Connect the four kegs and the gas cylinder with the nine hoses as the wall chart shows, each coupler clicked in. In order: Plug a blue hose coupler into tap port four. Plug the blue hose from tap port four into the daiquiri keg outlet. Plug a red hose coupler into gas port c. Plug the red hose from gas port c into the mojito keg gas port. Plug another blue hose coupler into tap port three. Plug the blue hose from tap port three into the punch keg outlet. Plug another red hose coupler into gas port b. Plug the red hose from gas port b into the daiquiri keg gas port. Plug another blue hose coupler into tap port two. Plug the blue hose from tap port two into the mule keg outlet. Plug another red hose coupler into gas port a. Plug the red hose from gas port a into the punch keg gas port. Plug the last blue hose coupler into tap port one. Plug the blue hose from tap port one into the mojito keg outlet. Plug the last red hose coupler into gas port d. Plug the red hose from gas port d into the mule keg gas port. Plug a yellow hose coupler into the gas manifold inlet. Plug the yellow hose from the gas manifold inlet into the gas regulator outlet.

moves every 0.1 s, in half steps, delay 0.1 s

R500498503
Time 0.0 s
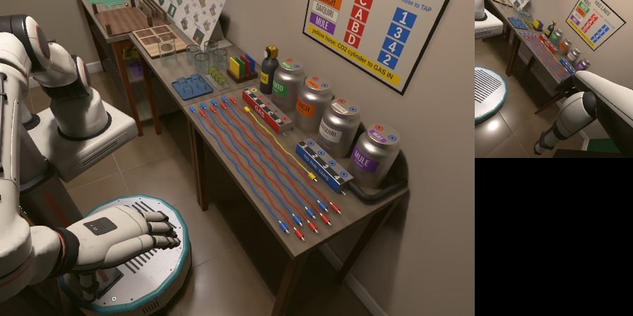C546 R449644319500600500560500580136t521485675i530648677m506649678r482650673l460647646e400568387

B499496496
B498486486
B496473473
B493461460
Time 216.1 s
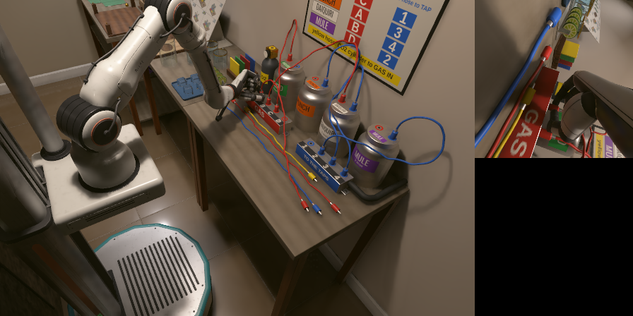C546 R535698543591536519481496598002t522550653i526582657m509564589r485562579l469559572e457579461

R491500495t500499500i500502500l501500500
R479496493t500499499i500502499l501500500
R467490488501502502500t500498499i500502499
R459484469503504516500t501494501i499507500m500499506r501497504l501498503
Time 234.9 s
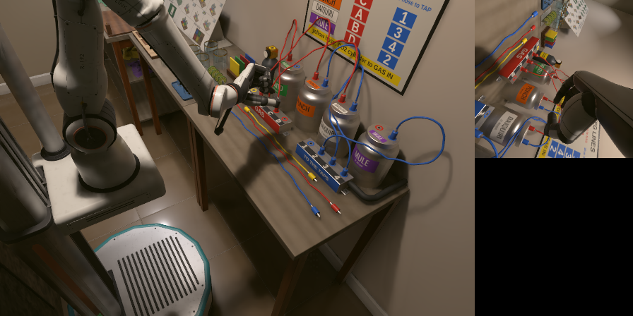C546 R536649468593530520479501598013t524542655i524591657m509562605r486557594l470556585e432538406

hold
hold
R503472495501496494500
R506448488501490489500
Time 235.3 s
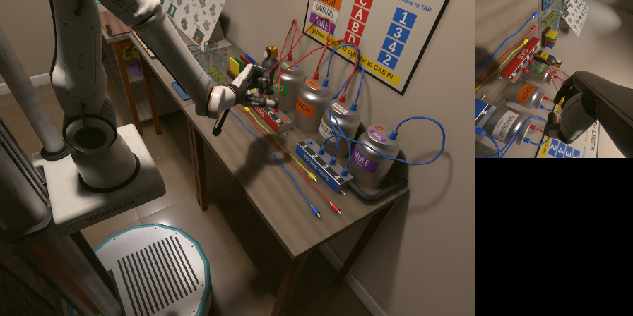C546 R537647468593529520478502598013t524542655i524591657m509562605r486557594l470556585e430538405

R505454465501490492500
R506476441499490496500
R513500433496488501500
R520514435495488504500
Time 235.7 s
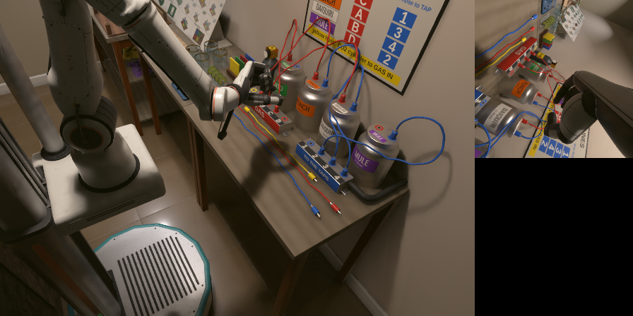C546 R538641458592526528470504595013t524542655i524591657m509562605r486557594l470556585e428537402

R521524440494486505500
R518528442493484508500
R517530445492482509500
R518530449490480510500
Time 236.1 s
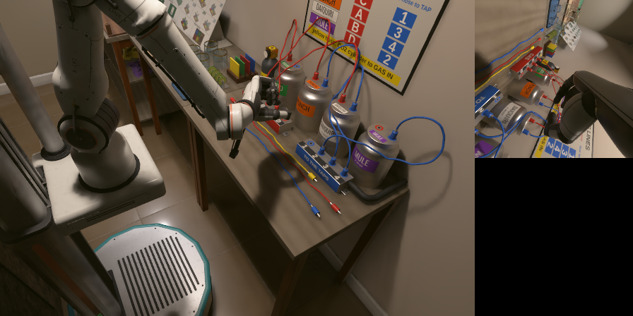C546 R542647446587532538458506590013t524542655i524591657m509562605r486557594l470556585e437539398

R518532452489478509500
R516532453488476510500
R515530455485474510500
R516530456482474509500
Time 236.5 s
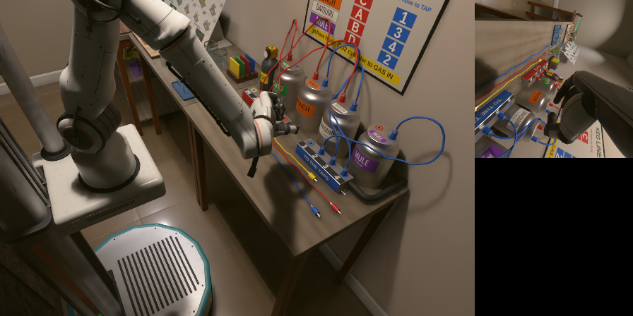C546 R544654437576541550441511580013t524542655i524591657m509562605r486557594l470556585e448544393

R516532456480472511500
R516530456478470510500
R516530456475468510500
R515530457473468511500
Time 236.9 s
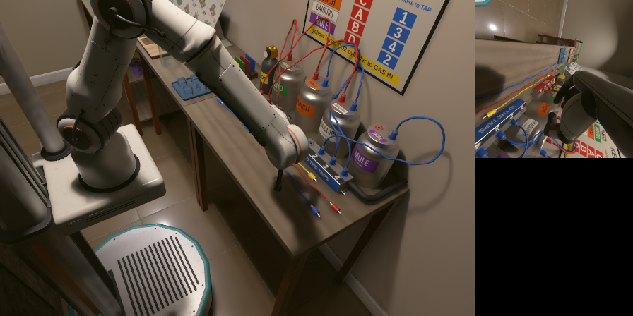C546 R547661428560554558424517562013t524542655i524591657m509562605r486557594l470556585e458549389

R514532460470468511500
R516532462466468509500
R516532462462468510500
R517534463462472513500
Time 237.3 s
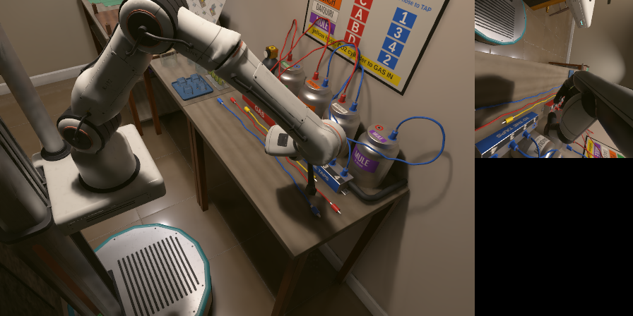C546 R549669419541572556410523537013t524542655i524591657m509562605r486557594l470556585e468556390

R518536465459472513500
R519538467458472511500
R520540471455472511500
R520544471455474511500
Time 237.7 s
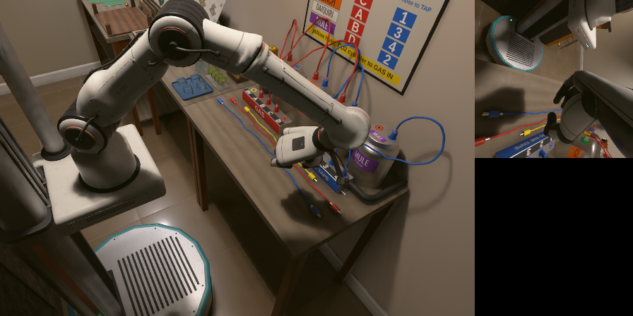C546 R553678411524589539403521510013t524542655i524591657m509562605r486557594l470556585e478565395

R523548474452476510500
R524552478451476509500
R526556484449476507500
R528560487448476506500
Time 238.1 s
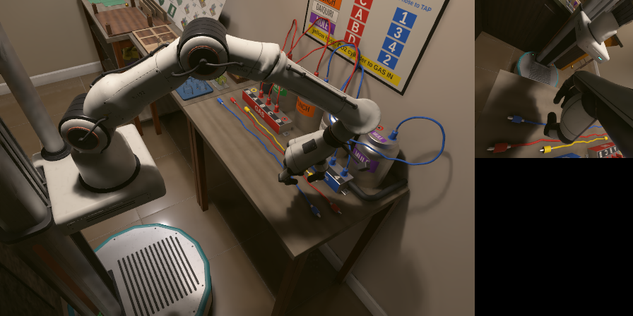C546 R558689404512599509402513485013t524542655i524591657m509562605r486557594l470556585e488579404

R530566496447476504500
R532570505447476501500
R529564510455480498500
R523552512465484495500
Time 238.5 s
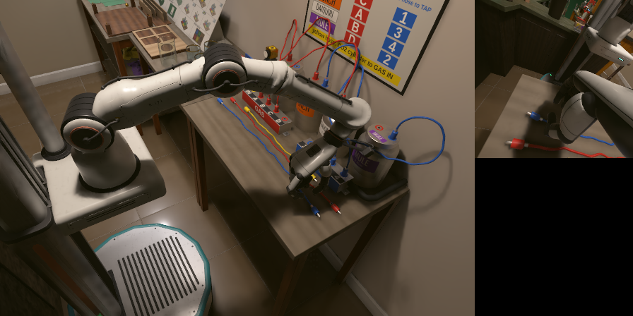C546 R565703402510597476406501467013t524542655i524591657m509562605r486557594l470556585e496599416

R512530508479490496500
R505510503492496496500
hold
hold
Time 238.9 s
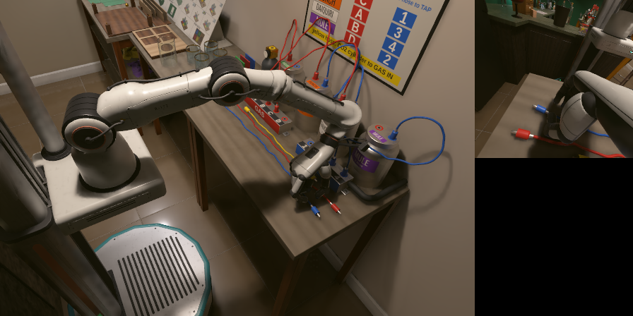C546 R567707403513594468407500463013t524542655i524591657m509562605r486557594l470556585e497605420

hold
R497498500
R501504494500502500500
R508518481500506500500
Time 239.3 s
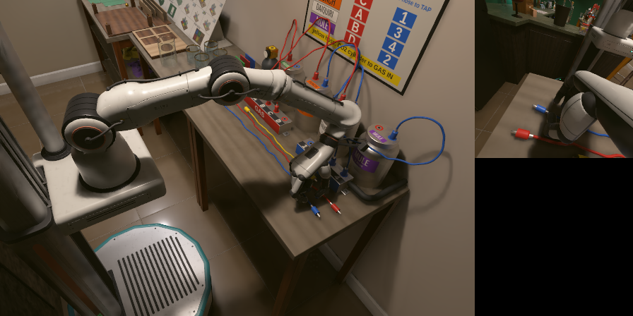C546 R567707403513594468407500463013t524542655i524591657m509562605r486557594l470556585e497606419

R511528473502508499500
R510528474502504499500
R506524482
R501522489
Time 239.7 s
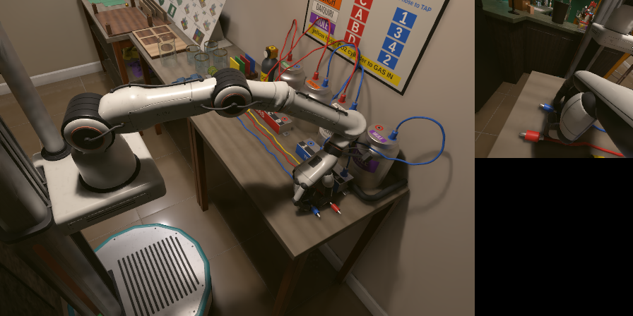C546 R570713398512594468406500466013t524542655i524591657m509562605r486557594l470556585e499614417

R501514494
hold
hold
Rt500501500i500497500
Rt500504500i501495500
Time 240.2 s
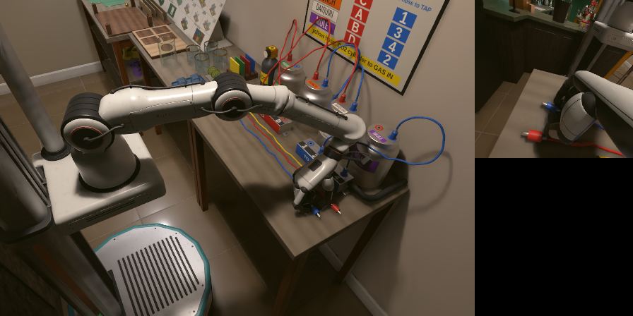C546 R570715397512594468406501466012t524543654i525591656m509562605r486557594l470556585e499615416

R499504498
Ri500496500
Rt500502501i500496501
Ri500496501
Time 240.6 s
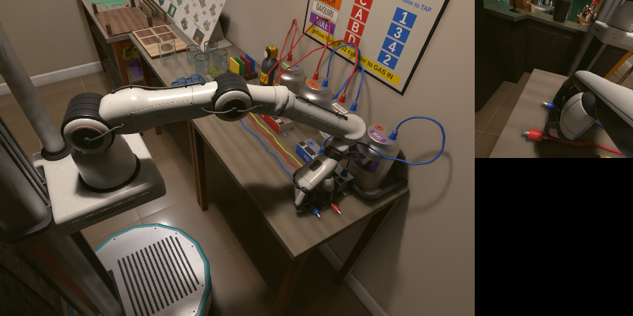C546 R570715397513594468406501466006t525547654i525586656m509562606r486557594l470556585e499615416

Rt500503501i501496501
Rt500499500i500500501
Rt500505498i501495497m500500498r500500499l500500499
Rt501511495i502489494m500499495r500500496l500500496
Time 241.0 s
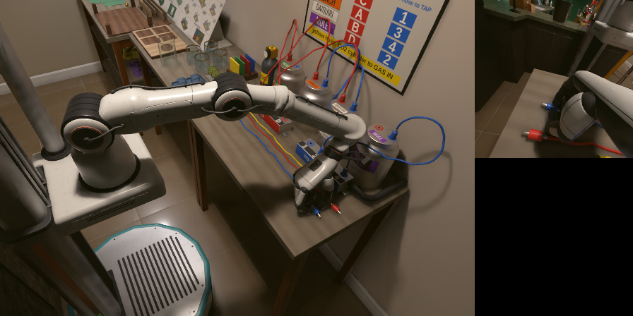C546 R570715397512594468406501466004t525547654i526583657m509562606r486557594l470556585e499615416

Rt502517492i503484491l501500496
Rt501515493m500500495r500500496l501501496
Rt501516493i502485492m500500495r500500496l501501496
Rt501516494r500501496
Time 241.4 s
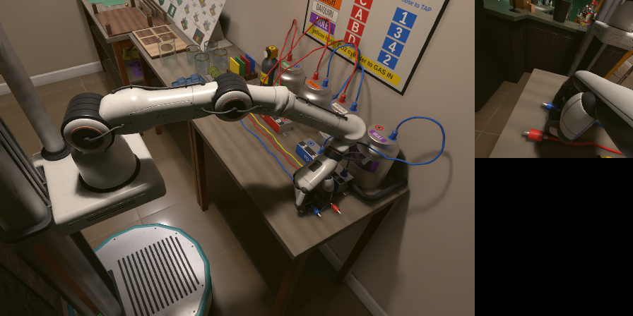C546 R570715397512594468406501466000t525549653i526581655m509562599r486557589l470556580e499615416

R496500501m500500496r500501496l500501497
R496496501m500500496r500501496l500501497
R496490501
R497482500t502514494i503486493m500500496r500501496l500501497
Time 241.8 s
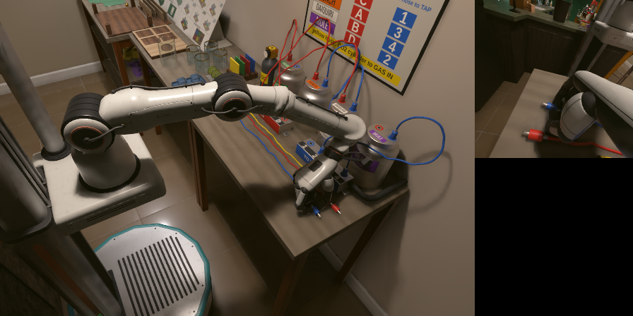C546 R570715397512594468406501466000t525550653i526581656m510562594r486558584l469558576e499614416

R497472500t501509497i502490496m500501496r500501496l500501497
R497466500t501506498i501493497l500501497
R497462500m500502498r499502498l500501498
R497474500
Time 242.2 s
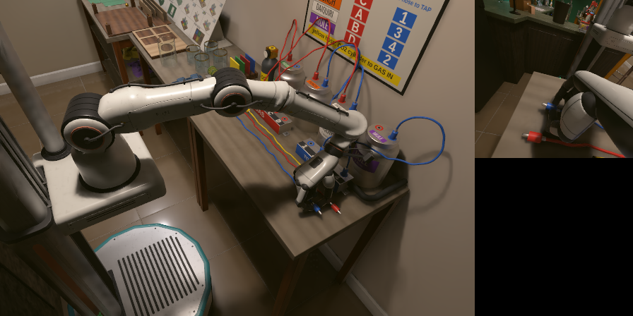C546 R570709397512594468406501466002t525549654i526582656m510563590r486559580l469559572e498609416

Rr499502499
hold
hold
hold
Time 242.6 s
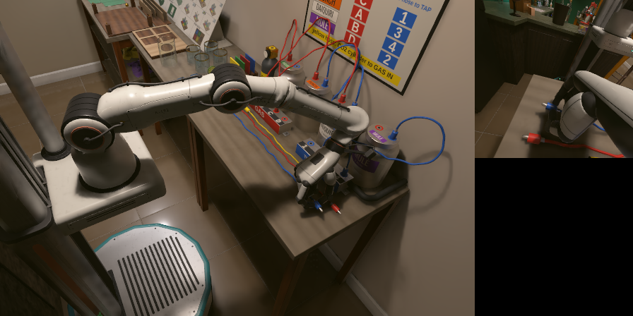C546 R570707397512594468406501466002t525549654i526582656m509564589r485561579l468560571e498609416

hold
hold
R496498501
hold
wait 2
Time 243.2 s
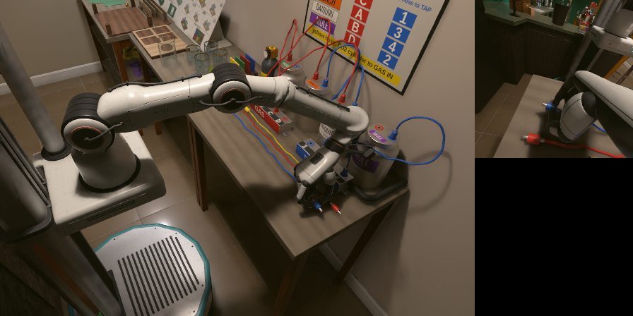C546 R570707397512594468406501466002t525549654i526582656m509564589r485561579l468560571e498608416

hold
R487478493513506503500
R476458489527514504500
R470440488541520500500t501507497i502492496r500501500l501500501
R463440496548522500500t501509496i502490495
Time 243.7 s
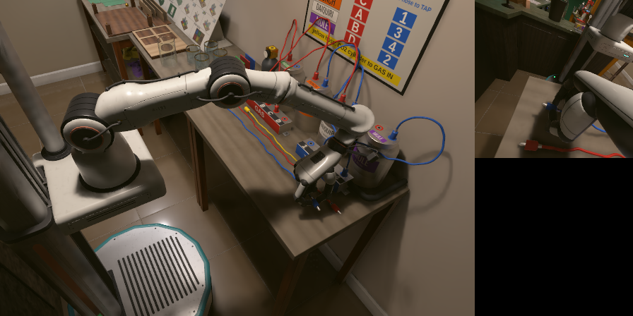C546 R565701397509598483403505475002t525549654i526582656m509564589r486561579l469560572e496597410

R467436506553524496500t501511496i502488494
R471442518555524495500t501513495i502487493
R479448528552522494500t502514494i503486492
R482456532551522493500t502516493i503484491
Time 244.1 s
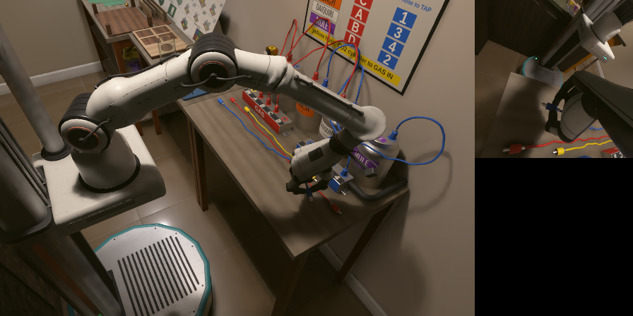C546 R560689402514597519401515495002t525550654i526581656m509564589r486561579l469560572e489580398

R486460537549524491500
R489464540550524488500t502517493i503483491
R490466542547526488500
R491470540545526489500
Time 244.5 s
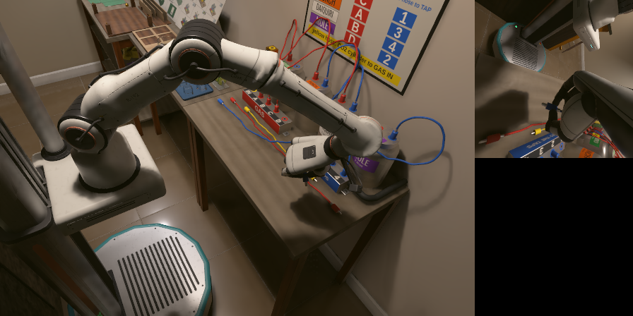C546 R558681412528584546404521520001t524550654i526581656m509564589r486561579l469560572e482570391

R494474543544528491500
R497476544542530489500
R497478544538530490500
R497478544537532491500
